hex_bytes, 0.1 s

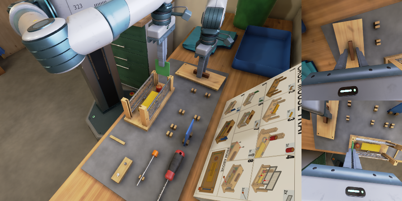R 22 402 562, 0 100 0, -50 0 -87, 4. L 215 523 628, 0 100 0, -59 0 -81, 34. Base. Camera 1362, -5 75 66, 100 7 0

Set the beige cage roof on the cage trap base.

800800800800800800FFF800800800800800800FFF800800800
